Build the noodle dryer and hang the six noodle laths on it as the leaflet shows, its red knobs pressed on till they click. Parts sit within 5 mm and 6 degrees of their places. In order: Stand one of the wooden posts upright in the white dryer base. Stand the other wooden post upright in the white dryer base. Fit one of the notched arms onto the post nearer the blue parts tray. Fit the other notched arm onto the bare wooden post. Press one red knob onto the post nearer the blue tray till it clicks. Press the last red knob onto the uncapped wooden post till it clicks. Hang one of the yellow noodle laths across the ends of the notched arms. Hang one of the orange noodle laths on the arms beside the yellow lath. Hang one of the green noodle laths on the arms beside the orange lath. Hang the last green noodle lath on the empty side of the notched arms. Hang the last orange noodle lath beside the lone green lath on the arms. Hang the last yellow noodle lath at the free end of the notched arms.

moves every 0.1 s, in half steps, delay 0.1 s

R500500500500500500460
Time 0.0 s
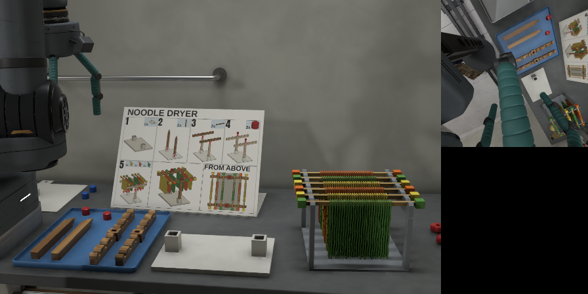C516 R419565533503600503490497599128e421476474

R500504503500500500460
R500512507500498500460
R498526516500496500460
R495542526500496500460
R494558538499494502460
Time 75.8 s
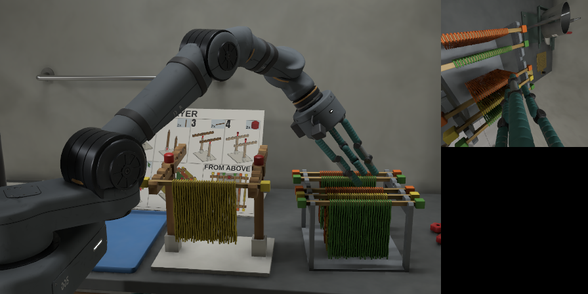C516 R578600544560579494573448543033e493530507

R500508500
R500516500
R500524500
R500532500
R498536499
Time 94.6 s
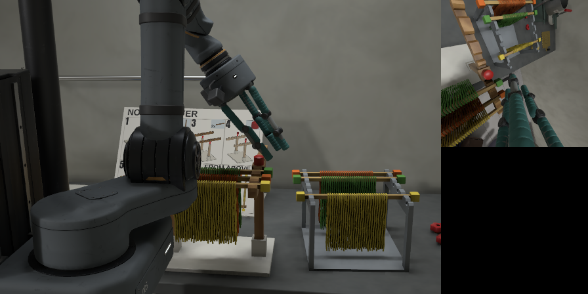C516 R527580527557582490579450536030e476497481

R519504512
R537510524498498499500
R554516534500496497500
R570522543500496497500
R581526552501496496500
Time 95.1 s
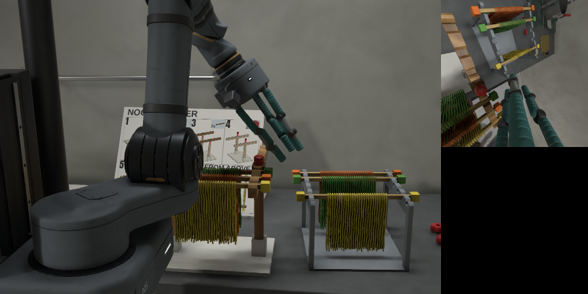C516 R536582533558581490578449537033e479498486

R586532558501494496500
R587534561501494496500
R585536560501494496500
R582538560501494496500
R581538562501494496500
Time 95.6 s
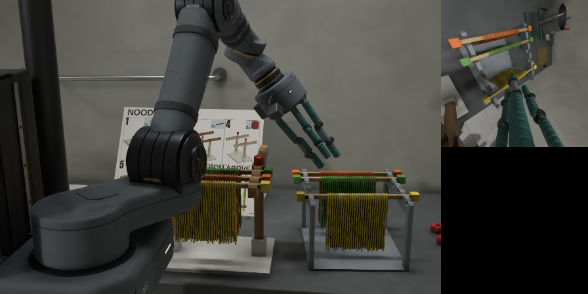C516 R559591548560579491575448541033e491509503

R578536562502494494500
R569532555502494494500
R556526545
R539516532
R523508520501498498500
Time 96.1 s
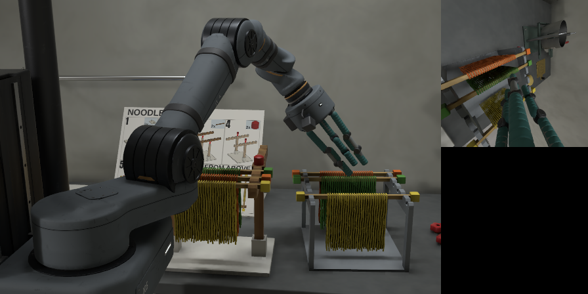C516 R577600561562578493572446543033e503526517

R509502512
hold
hold
hold
R500508500
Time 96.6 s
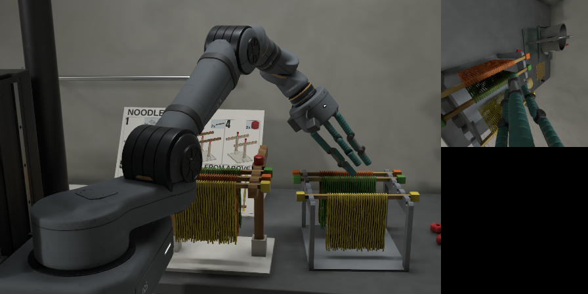C516 R580601564563578494572446543033e504529519

R502516501
R500524503
R500530503500500497500
R499534502
R500532500
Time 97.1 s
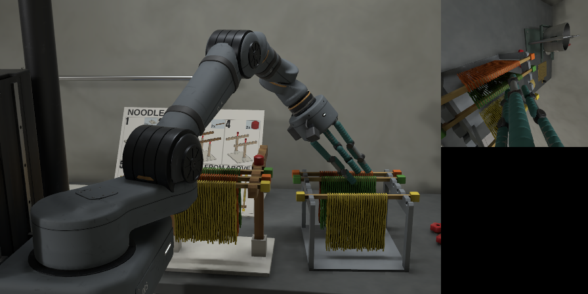C516 R580606564563577494571445544033e505532520

R501524498
R501518498502500501489
R500510500
hold
hold
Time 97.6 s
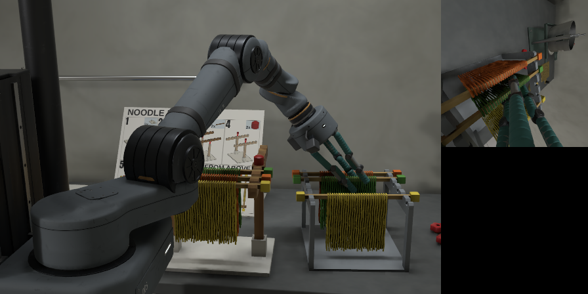C516 R580612564564577494571445543025e505534521

hold
R500490500
R500478500500500500497
R500458500
R498438499
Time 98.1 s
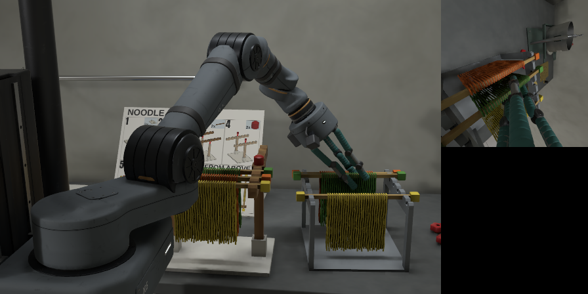C516 R580609564563577494571445543024e505533521

R495416496
R490404493
R483400492
R477400490
R466404489
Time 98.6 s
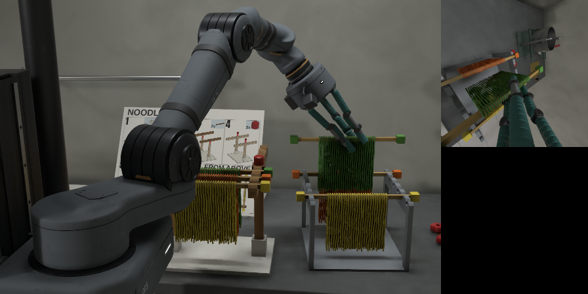C516 R578587563563577494571445543024e501523517

R451410488498502499500
R434420490
R422430493497504500500
R412442493
R406452494500504500500
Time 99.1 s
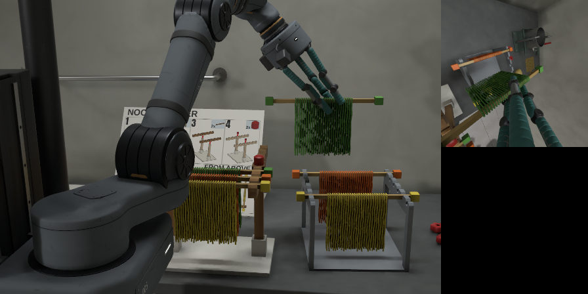C516 R563563560563577493572445543024e491513513

R404462494500504500500
R400468496
R397476497497504500500
R394482497498506499500
R394492497
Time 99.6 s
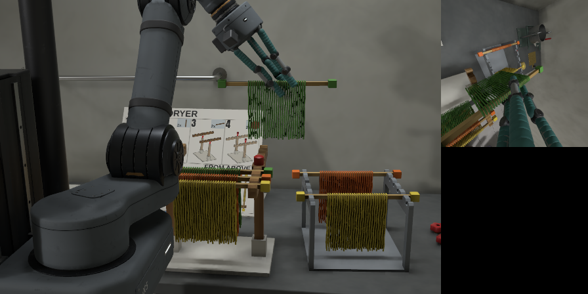C516 R533552559563577492573445540024e475506509

R394504494499504502500
R399522491499506502500
R407542490
R424566487497504500500
R445584483
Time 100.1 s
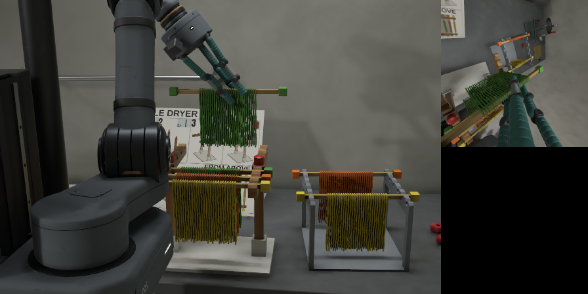C516 R506558557563577490574444538024e461502506

R467596480500502503500
R486596479
R499584482500502503500
R503566487
R503546492
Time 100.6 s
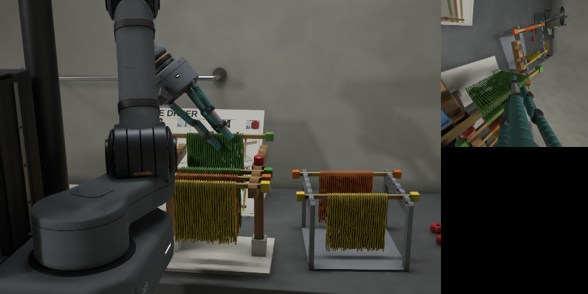C516 R501582552563577488574444537024e460503507

R504526495
R501512496
hold
hold
hold
R502508501
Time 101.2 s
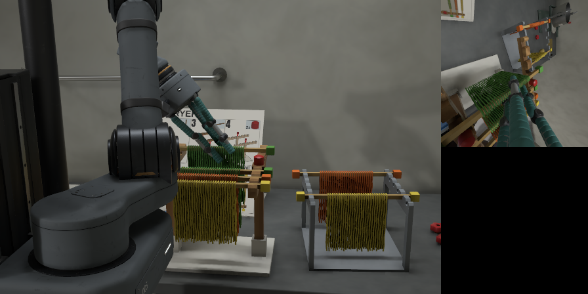C516 R501588551562577489575445537024e461504508

R502516504
R502520504500502500500
R502520501
R500518500500500500500
R498516499
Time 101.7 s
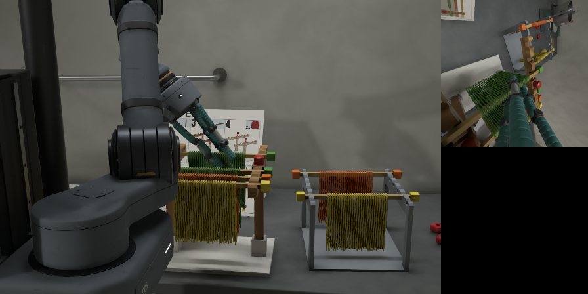C516 R501592552562577488575445536024e461506510

hold
R500502500
hold
hold
R500502500500500500506
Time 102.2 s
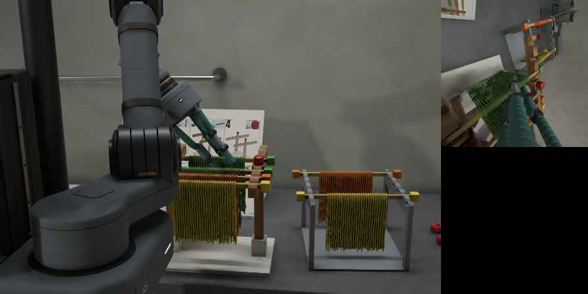C516 R501594552562577488575445537024e461507511

hold
hold
hold
R500494500
R500486500
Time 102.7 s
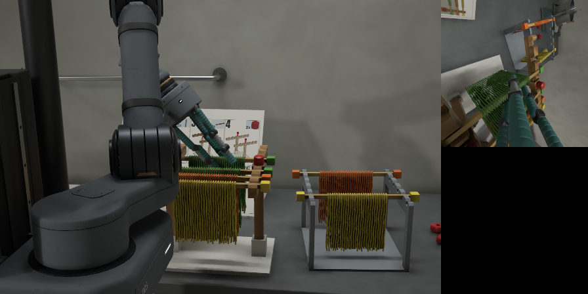C516 R501594552562577488575445537030e461507511

R503470500
R507454500
R525444504500500500503
R550440510498498499500
R576448515498498499500
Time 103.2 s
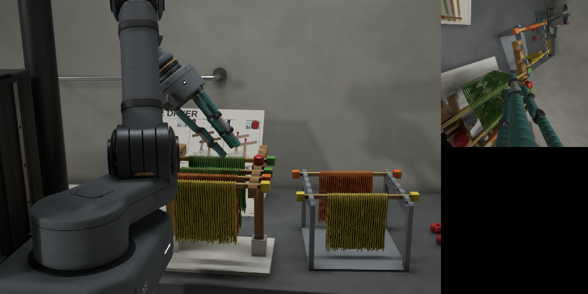C516 R505583552562577489575445537032e462504507

R591466522
R599488525501498498500
R599506528501496498500
R595520530501494498500
R595530530500494497500
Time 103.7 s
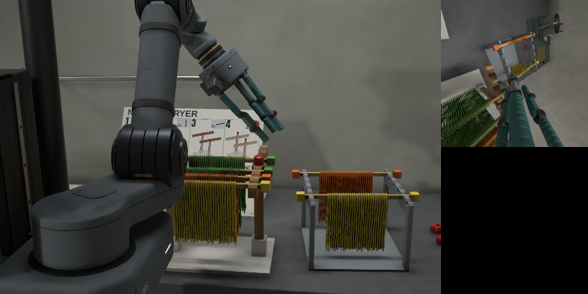C516 R531578559563577489574445539033e473507510

R594536532500494497500
R594540532502494497500
R593542530504494498500
R590544531501494498500
R588546530501494498500
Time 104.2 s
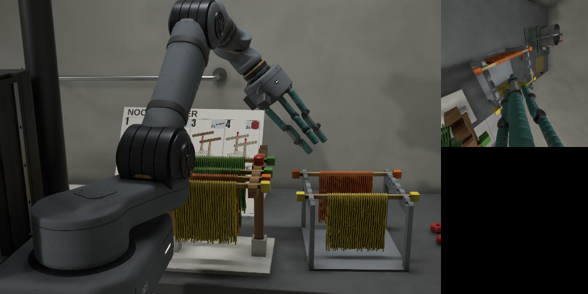C516 R554587565564577491572445542033e487517518

R587548531
R579542528
R565534524501496498500
R548526519
R531518516
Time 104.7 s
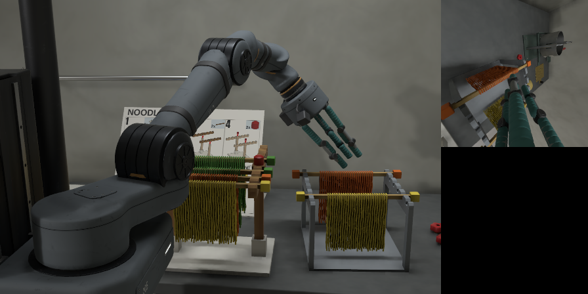C516 R578599572564577493571445544033e501536526

R517508511
hold
hold
R499500502
hold
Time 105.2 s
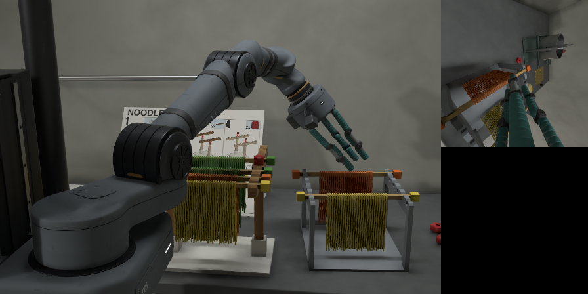C516 R581601574564576493570444544033e503542528

hold
R500508500
R500516500
R500526500
R500532500
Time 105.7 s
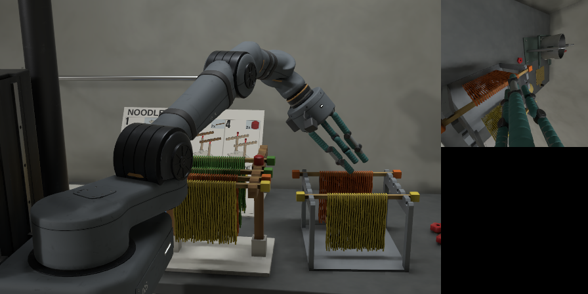C516 R581602574565576494570444544033e503542528

R500534500500502500500
R499532502
R499526502
R500518500500500500489
R501510498
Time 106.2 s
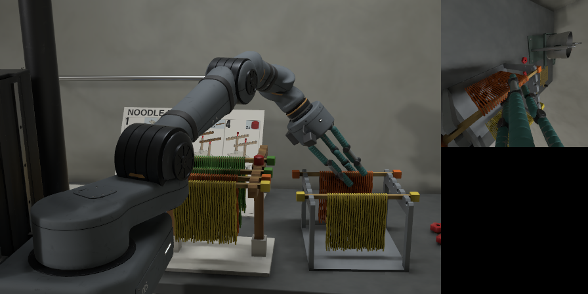C516 R581611574565576493571444544033e504546529

R500504500
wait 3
R500500500500500500497
hold
hold
R500490500
R500478500
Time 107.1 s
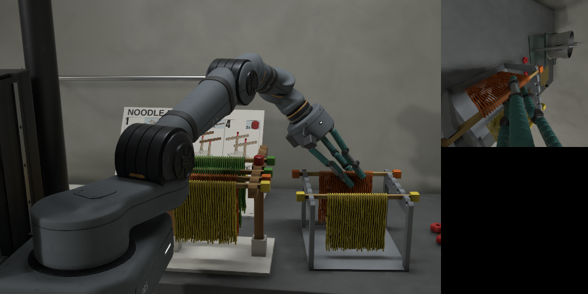C516 R581612574565576493571444544024e504546529

R500458500
R500440497
R496418495
R494404491
R487398487
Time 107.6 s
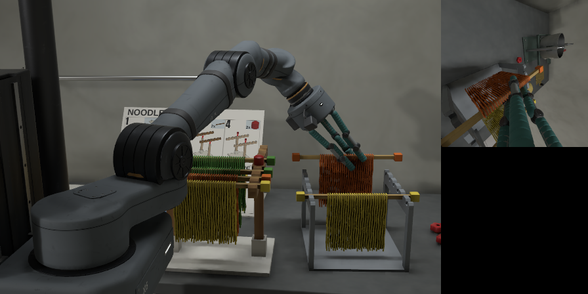C516 R581599574564576493571444544024e503541528

R475402486
R463408486500502500500
R447412487
R433420489
R422432490498504499500
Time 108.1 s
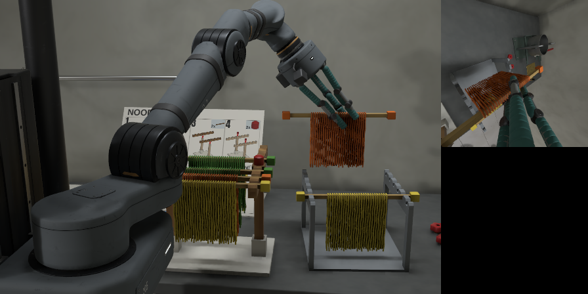C516 R572572570564576493571444543024e497529525

R413440492
R406448494500504500500
R403456492500504500500
R399464493499504502500
R398474495
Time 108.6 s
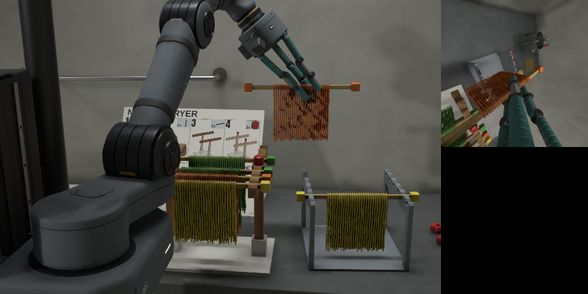C516 R552557568564576492572444541024e481516521

R395482495498504499500
R393492491
R393504491499504502500
R398524492499504502500
R406542491499504502500
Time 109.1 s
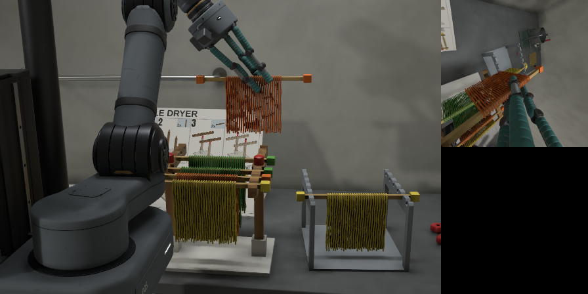C516 R521552567564576491573443539024e465509517

R424564487499504502500
R447582484499504502500
R469596484
R487598485500502503500
R498584486
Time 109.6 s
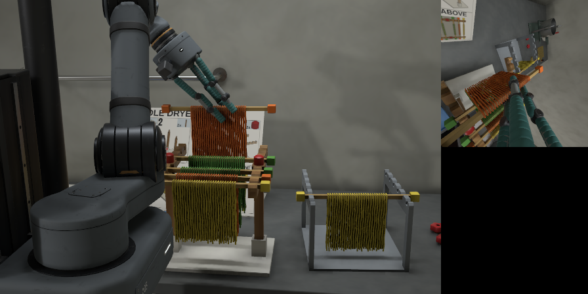C516 R503568564565576489573443538024e458507515

R503568490
R503546492
R502526497
R501510498
hold
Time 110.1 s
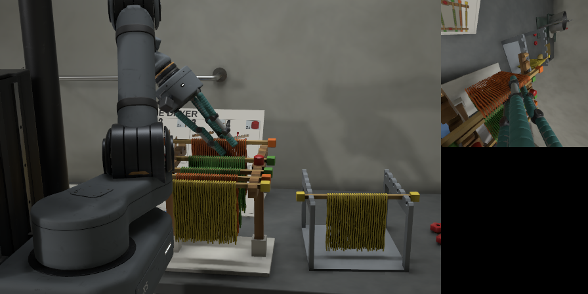C516 R503587562564576489574444537024e459509516

hold
R500500500
hold
R500506500
R500510500500502500500
R500514500
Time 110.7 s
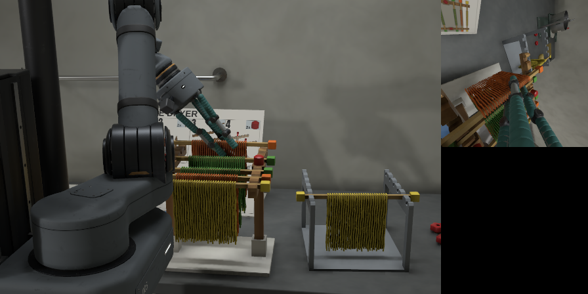C516 R503588562563576489574444537024e460509516

R500516500
R500518500
R500516500
R500514500
R500512500
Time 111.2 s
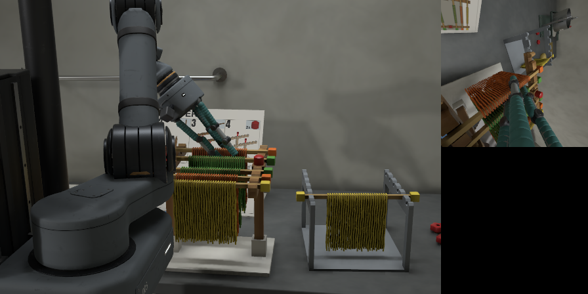C516 R503593562563576488574444536024e460511518

hold
hold
hold
hold
R500502500500500500507
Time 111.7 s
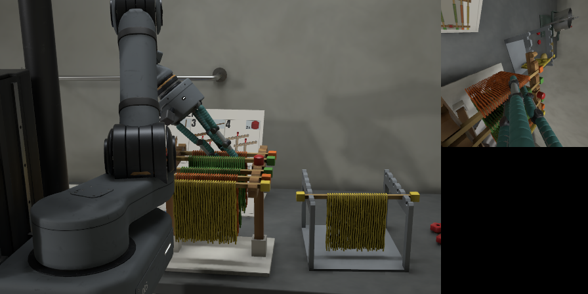C516 R503594562563576488574444536024e460511518

hold
hold
hold
R500498500
R500490500
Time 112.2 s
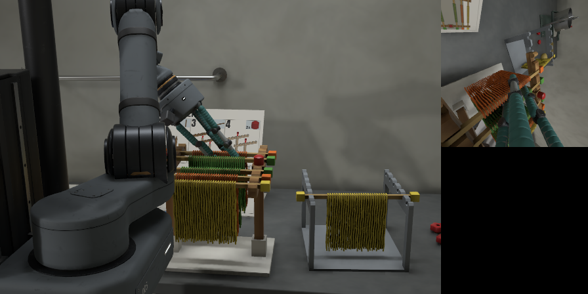C516 R503594562564576488574444536031e460511519

R500480500
R504466498
R512452497
R534442491500498500500
R557444481
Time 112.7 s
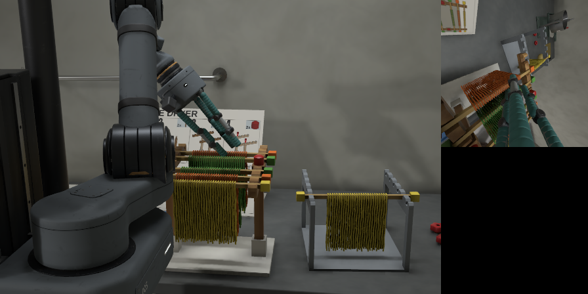C516 R505585561563577489574444537031e460509516

R578456474499498502500e535478464
R589474470500498503500e540482465
R591496466
R592512465500496500500
R591522466
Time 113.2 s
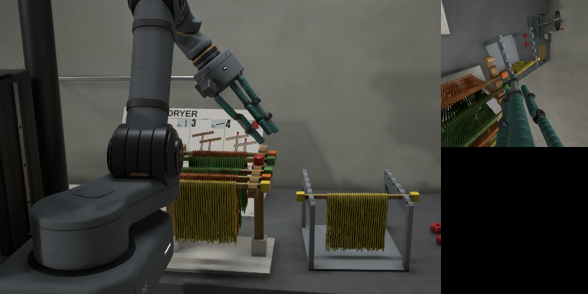C516 R525578554562578490575445538031e471504506

R590530465500496503500
R586536467500496503500
R584538466500496503500
R586542467502496504500
R584544469502496504500
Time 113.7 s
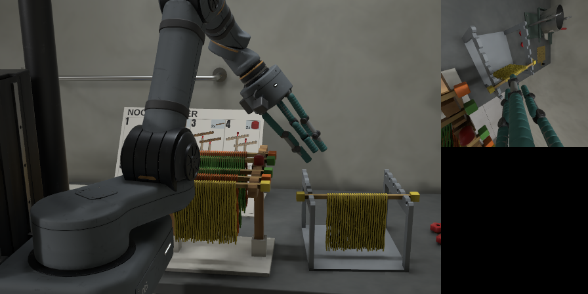C516 R550586544561579492574447541031e485504500

R581542469502496501500
R577542471
R568536477500498500500
R556528483
R537518488502498501500
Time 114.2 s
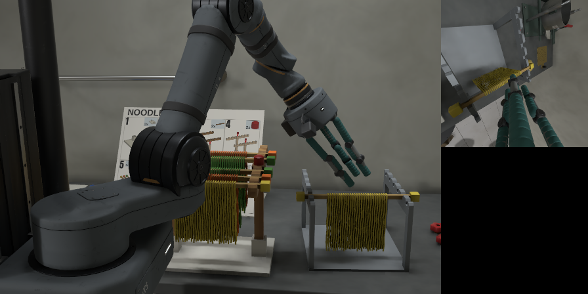C516 R573598535560580493574449543031e500509498

R520510493
R508504496
hold
hold
hold
R499506502
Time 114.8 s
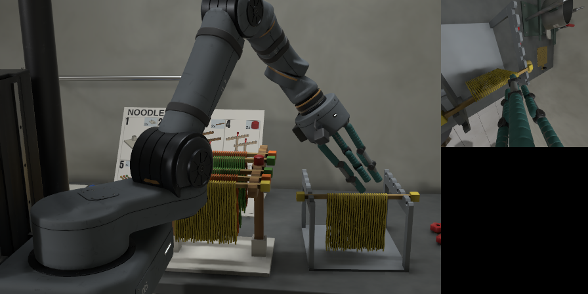C516 R577601534559580494574449543031e504511498

R500514503
R500524503498500499500
R499532502
R499534502
R500532500
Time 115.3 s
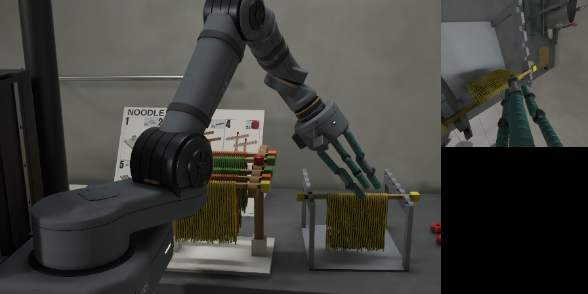C516 R577606534560580494574449544031e505513500

R500526500
R500516500500500500491
R500510500
R500504500
hold
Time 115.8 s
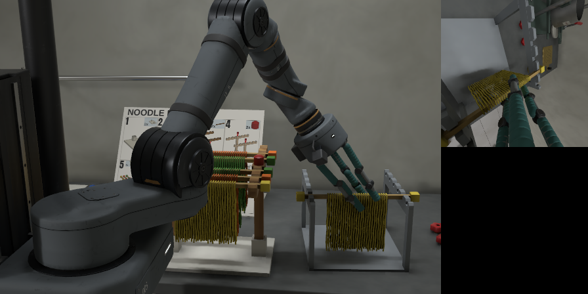C516 R577612534560580494574449544028e506516502

hold
hold
R500500500500500500497
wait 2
R500490500
R500476500
R502454507
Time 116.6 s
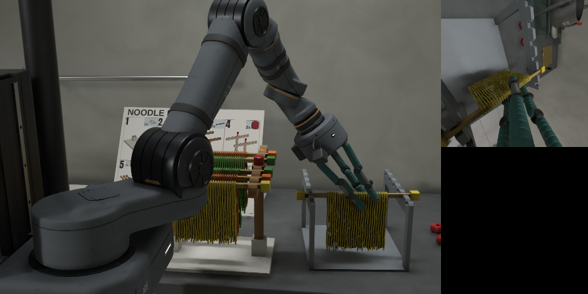C516 R577611534560580494574449544024e506515502

R503436515
R503418530
R503408542
R497408553
R489410560501502498500
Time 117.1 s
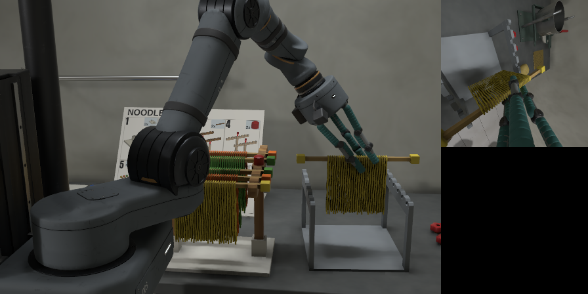C516 R578590542559580493574449543024e502512501

R475420569
R462434576
R445452579498502499500
R433468577498504499500
R423484574500504497500
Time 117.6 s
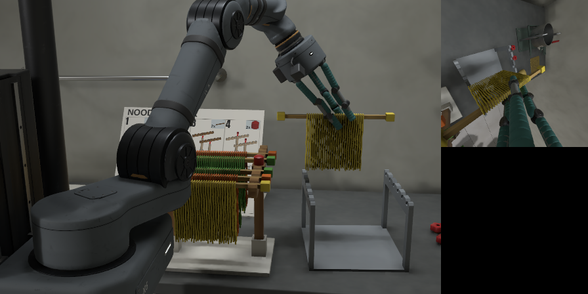C516 R567572561558581493575449542024e496517514

R415496568
R409506559500502497500
R407514552500504500500
R404520543500504500500
R402526533500504500500
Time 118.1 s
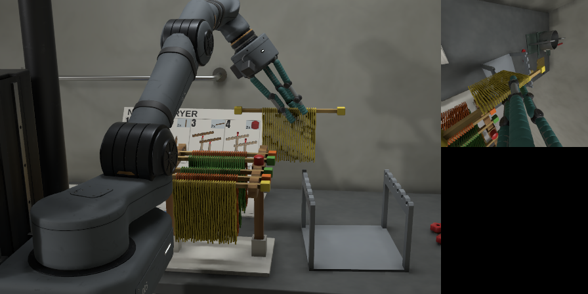C516 R543573578559580491576449539024e482526530

R397530522
R396534511500502500500
R400536492500502500500
R409536471499504502500
R430530454
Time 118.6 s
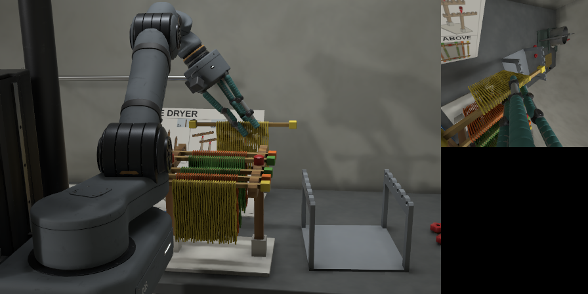C516 R515582581560580489577448537024e467523531

R449524451
R470516460
R482510474
R493504490
hold
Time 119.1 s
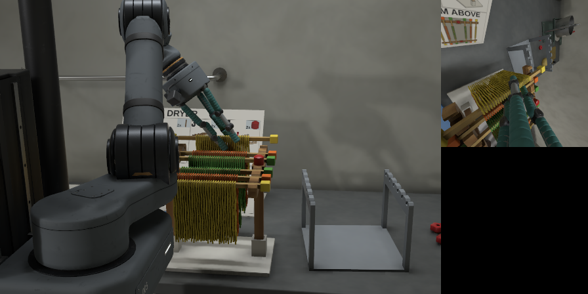C516 R505587572559580489577448537024e463515523

R501500498
hold
R500502500
R498508499
R498514499500502500500
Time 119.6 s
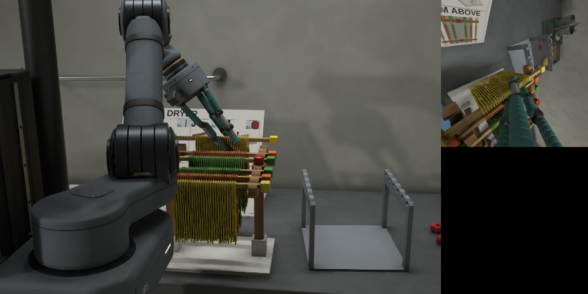C516 R505587572559580489578449537024e463515523

R500518500
R499520502
R499520502
R500518503
R500514503
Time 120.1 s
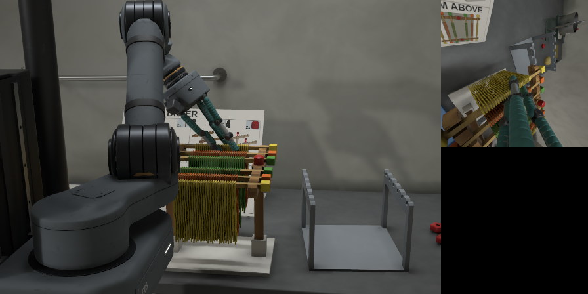C516 R504592572558580488578449536024e463517524

R500508503
R500504500
R500502500
hold
hold
R500502500500500500506
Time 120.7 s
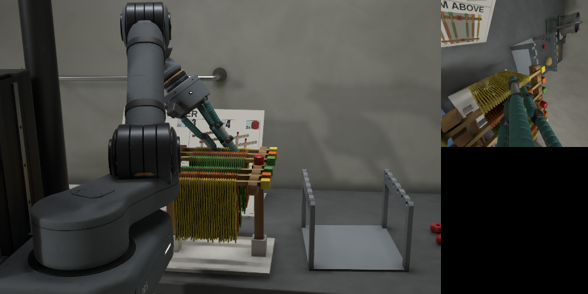C516 R504594572559580488578449536024e463518525

hold
R500500500
hold
R500498500
R500490500
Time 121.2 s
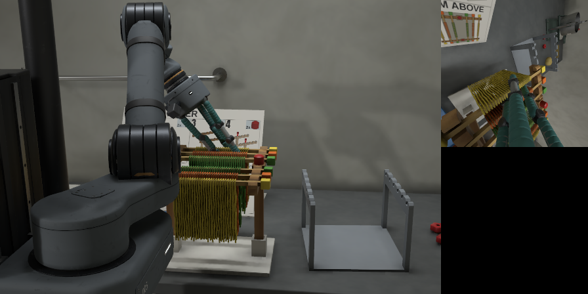C516 R504594572559580488578449536030e463518525

R500480500
R493462502
R485446503
R474430505
R465418506
